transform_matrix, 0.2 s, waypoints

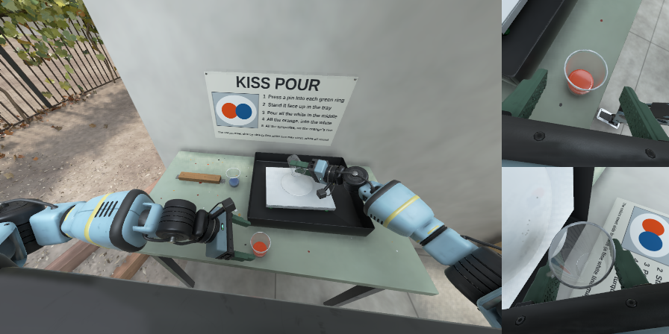R 626 -120 116, 52 80 -29, -27 48 83, 54. L 325 38 103, 16 -70 -69, -97 -24 1, 85. Base. Head 6 44. Camera 129 8 580, 72 7 -69, 10 -99 0
right matrix: -0.808 -0.274 0.521 0.626 0.352 0.484 0.801 -0.120 -0.472 0.831 -0.295 0.116; gripper: 0.054
left matrix: 0.171 -0.972 0.163 0.325 -0.673 -0.236 -0.701 0.038 0.719 0.010 -0.695 0.103; gripper: 0.085
base: 0.000 0.000 0.000
head: 0.104 0.768

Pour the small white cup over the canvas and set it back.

right matrix: -0.858 0.099 0.505 0.636 0.501 0.381 0.777 -0.122 -0.115 0.919 -0.376 0.103; gripper: 0.052
left matrix: 0.172 -0.972 0.161 0.325 -0.673 -0.235 -0.701 0.039 0.719 0.012 -0.695 0.103
head: 0.106 0.769
